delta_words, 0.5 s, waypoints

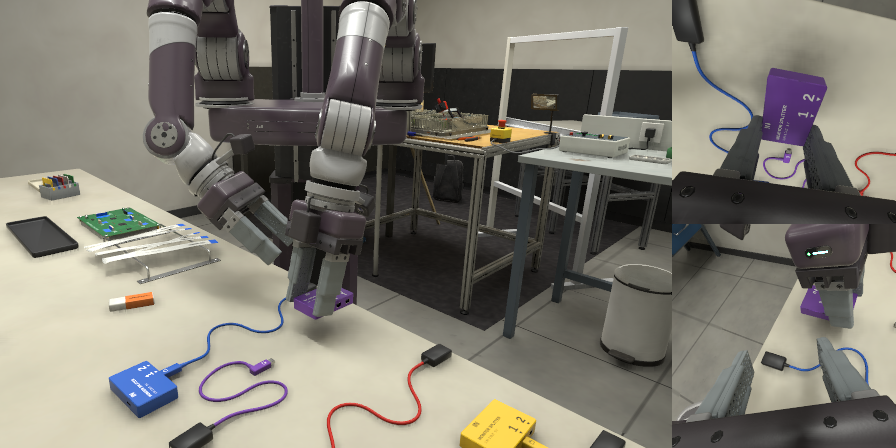R -83 254 672, 73 66 -19, -27 2 -96, 67. L -31 290 565, -19 96 -19, 69 0 -72, 44. Camera 344, 0 31 95, 100 -1 0

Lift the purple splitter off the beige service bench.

R right 0 L right 1 down 6 away 37 cw 40 close 10
